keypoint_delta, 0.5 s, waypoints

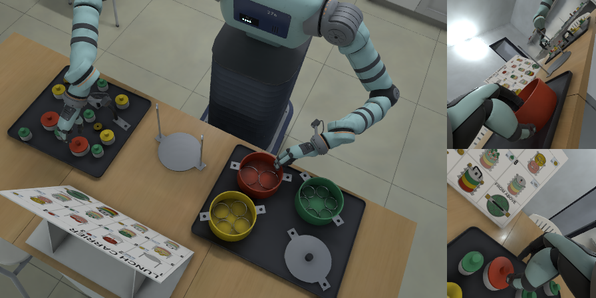R -356 1047 619, 0 100 0, -59 0 -81, 17, tips 13 19 104, 13 60 105, 5 37 62. L 266 1082 567, -47 86 -22, 77 51 37, 26, tips 12 -20 104, 18 -59 105, 4 -59 105. Base. Camera 1125, 7 87 49, 100 -8 0

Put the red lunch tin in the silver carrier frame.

R500500500497500496503500504t500500500i500500500m500500500 L500511500485490493516512508t501483496i500513497m500508498 B500500500
